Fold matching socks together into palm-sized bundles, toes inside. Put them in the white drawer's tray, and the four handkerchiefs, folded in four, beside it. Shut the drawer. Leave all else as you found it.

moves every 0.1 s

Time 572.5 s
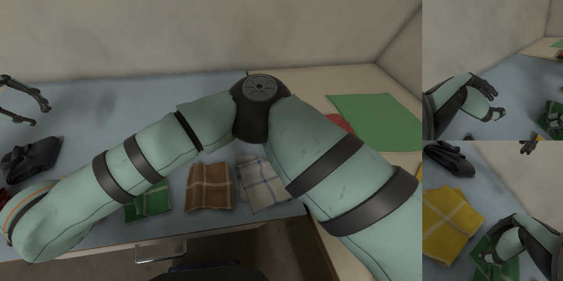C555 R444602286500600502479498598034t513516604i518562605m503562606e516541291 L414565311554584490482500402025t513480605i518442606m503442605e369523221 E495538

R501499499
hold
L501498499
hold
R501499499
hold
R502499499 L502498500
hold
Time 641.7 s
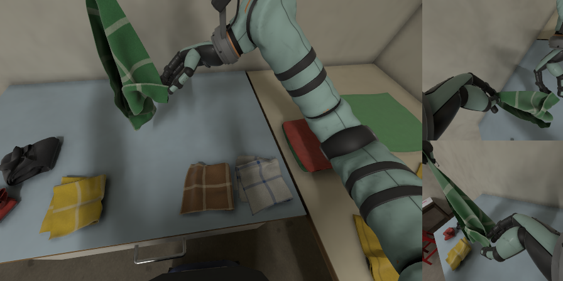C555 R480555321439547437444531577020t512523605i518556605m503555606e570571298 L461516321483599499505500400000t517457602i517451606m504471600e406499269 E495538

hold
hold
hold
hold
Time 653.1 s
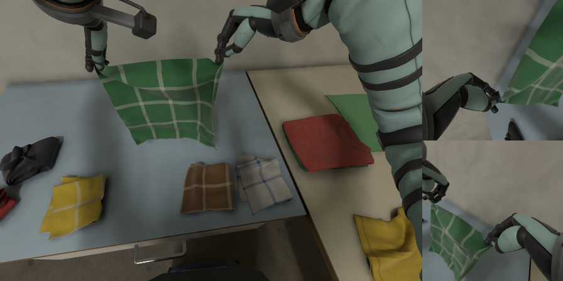C555 R504544326448585495467485593000t513548598i517536601m505545604e590559295 L451544320464593492521500402000t517457602i517451606m504471600e403504271 E495538

R501499499496491500500 L499499498
R501499499496490500500 L499500497
R501499499496489500500 L500499497500501500500
R501499499495489500500
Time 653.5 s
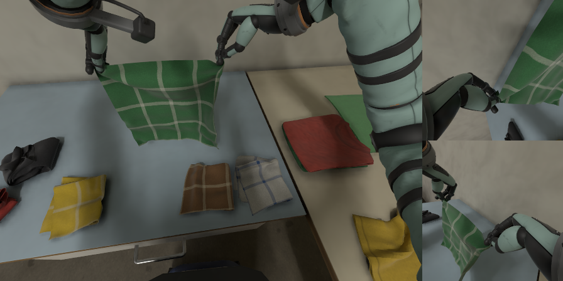C555 R505544326450585482453491588000t513548598i517536601m505545604e588561295 L451545319464593492520500402000t517457602i517451606m504471600e402505271 E495538

R501499499495489500500 L500499498500501500500
R501498499496490500500
R501498499496491500500 L499499497
R501499499497491499500 L499499497500501500500
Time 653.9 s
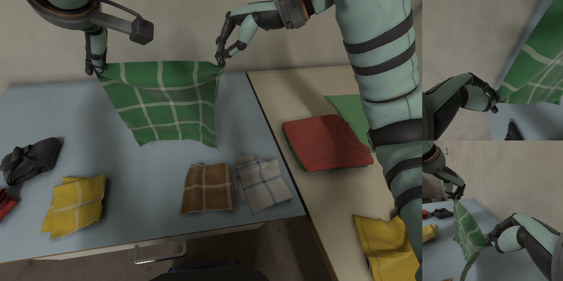C555 R506544326454583468439497579000t513548598i517536601m505545604e587560296 L451545319464593493520500402000t517457602i517451606m504471600e402505271 E495538

R501499500497492499500 L500499498
R500498500498494500500
R500498499499497500500
hold
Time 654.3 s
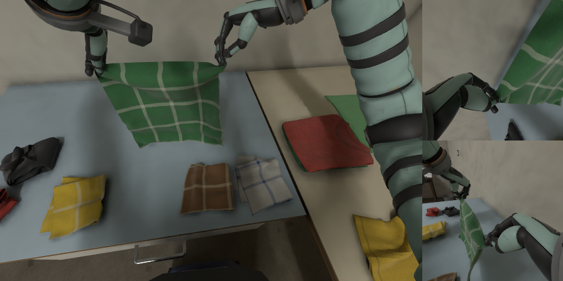C555 R506544326458582461432500574000t513548598i517536601m505545604e585559297 L451545319464593493519500402000t517457602i517451606m504471600e401505271 E495538

hold
hold
hold
hold
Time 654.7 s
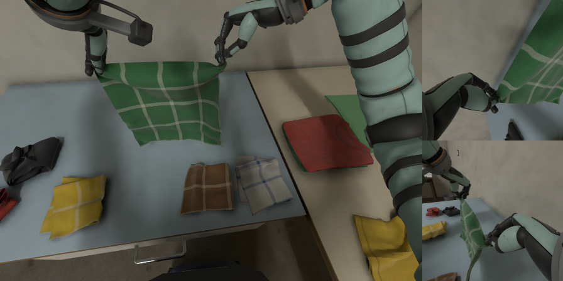C555 R506544326458582461432500574000t513548598i517536601m505545604e585559297 L451545319464593493519500402000t517457602i517451606m504471600e401505271 E495538

hold
hold
hold
hold
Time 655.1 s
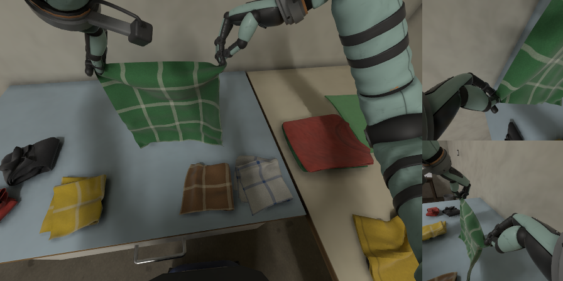C555 R506544326458582461432500574000t513548598i517536601m505545604e585559297 L451545319464593493519500402000t517457602i517451606m504471600e401505271 E495538

hold
R500506500501501499500 L500505500
R499513502501503499500e497513499 L499513502500501500500
R498519505501503498500 L499518505500502500500
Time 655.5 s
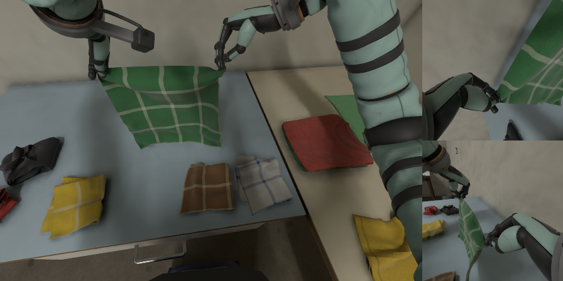C555 R506547327458583463434500575000t513548598i517536601m505545604e585562296 L451548320463593493518500402000t517457602i517451606m504471600e401507272 E495538

R497521507502503498500 L499521508
R498519509 L498520510
R498516511 L498516511
R498514513 L498514512
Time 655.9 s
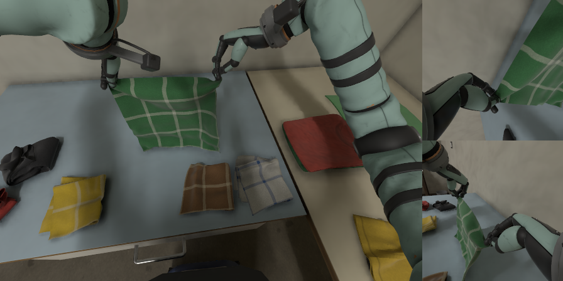C555 R505556331458584465436500577000t513548598i517536601m505544604e584567295 L450557324463593493517499401000t517457602i517451606m504471600e401513275 E495538

R498514515 L497513514
R498513516 L498512515
R498511516 L498512516
R497510515e486507502 L497511516
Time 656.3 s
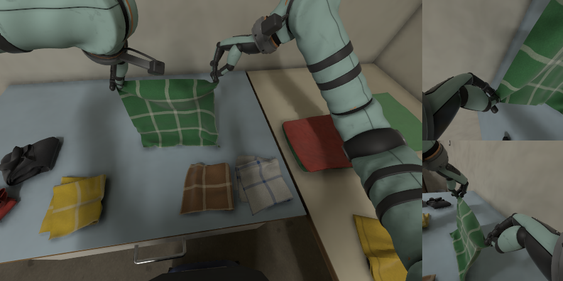C555 R504563338458584465436500577000t513548598i517536601m505544604e580570295 L449563331464593493517499401000t517457602i517451606m504471600e401519279 E495538

R497511515 L497511515
R498512515 L498512515
R498513515 L498513514
R498513514 L498514513e502520507
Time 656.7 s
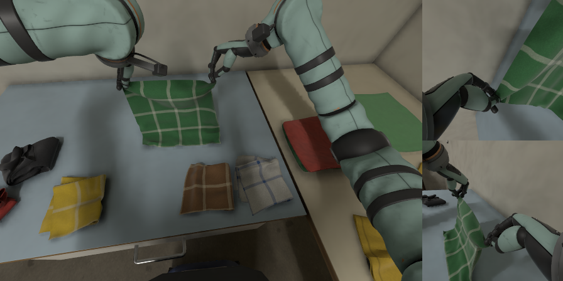C555 R503569346458584465436500577000t513548598i517536601m505544604e575573296 L448569339464593493517499401000t517457602i517451606m504471600e403525281 E495538

R498513513 L498514513
R498514513 L498514513
R498515513 L498515513
R498517514 L498517514502500501500
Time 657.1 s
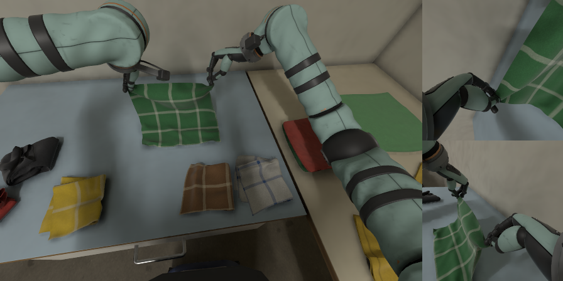C555 R502576352458584465436500577000t513548598i517536601m505544604e571574296 L447576345463593493517499401000t517457602i517451606m504471600e404532284 E495538

R498518514502501501500 L498518514503500501500
R499515512 L498516512503501500500
R499511508502500501500 L499511508503501500500
R499505503 L499505503
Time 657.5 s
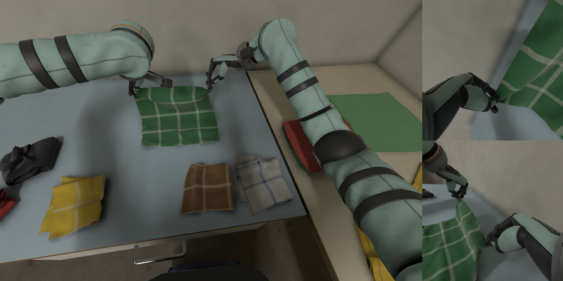C555 R501583358457584466436498577000t513548598i517536601m505544604e568576296 L447583351463593496517503401000t517457602i517451606m504471600e406538285 E495538

hold
hold
hold
hold
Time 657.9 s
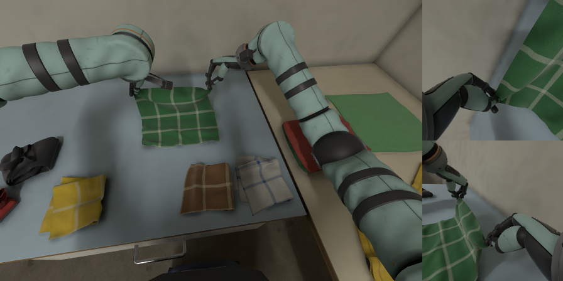C555 R501584358457584467436497577000t513548598i517536601m505544604e568576296 L446584351463593497517504401000t517457602i517451606m504471600e405538286 E495538

Re506492502
Re518481505
Re522473506 L501498499
Re520470505
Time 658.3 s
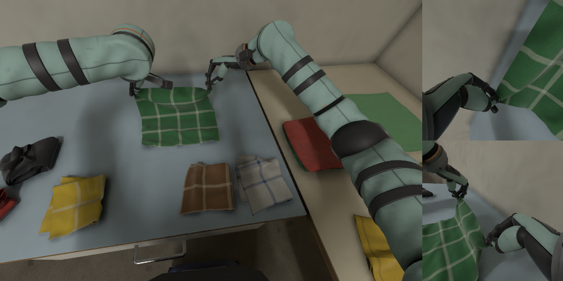C555 R501584358457584467436497577000t513548598i517536601m505544604e575569297 L447584351463593497517504401000t517457602i517451606m504471600e405538285 E495538

Re516469504
Re512468504
Re508468503
Re504468503
